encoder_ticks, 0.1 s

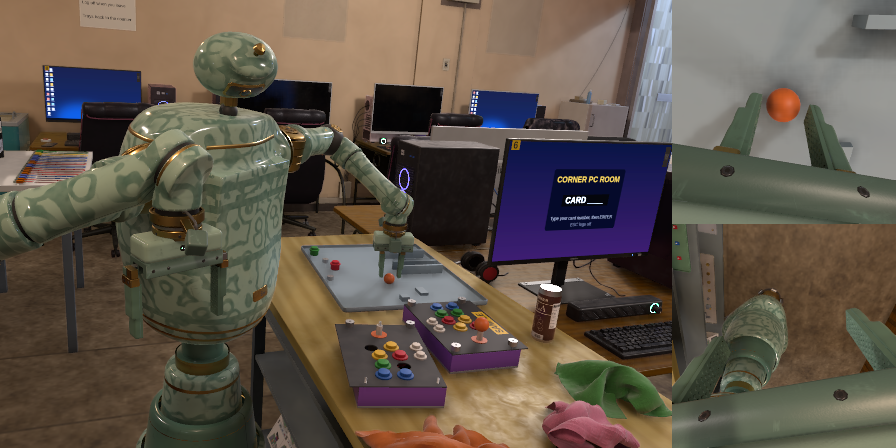R joints -41 77 70 131 158 -147 114, 274 -435 1111, 0 1 -100, -40 -92 -1, 110. L joints 84 97 -110 112 98 -71 -26, 287 508 878, 0 0 -100, 89 46 0, 41. Torso joints 361. Base. Camera 742 -1028 1463, -37 89 -27, 91 40 7
1583,2927,2843,3540,3842,381,3347,110,3004,3156,799,3322,3165,1241,1755,41,361,0,0,2048

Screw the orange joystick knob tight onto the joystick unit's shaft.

1583,2927,2843,3540,3842,381,3347,110,2990,3141,784,3306,3147,1278,1749,41,361,0,0,2048
